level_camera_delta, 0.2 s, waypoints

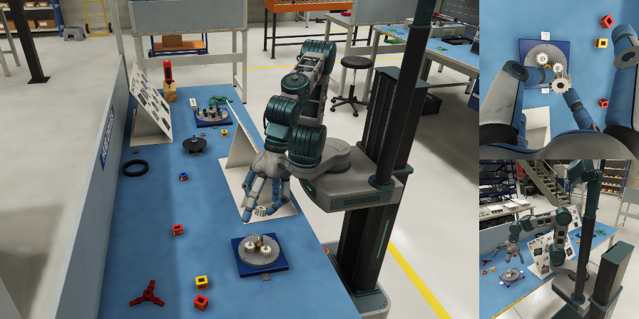R 58 612 748, -19 94 -28, -87 -3 49, 25, tips 0 -22 156, 97 0 156, 0 22 157, -98 0 156. Base. Camera 1656, 0 53 85, 100 0 0

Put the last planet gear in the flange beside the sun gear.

R550526525528502479485t500513494i501500500m500477488r500500500 B500500500
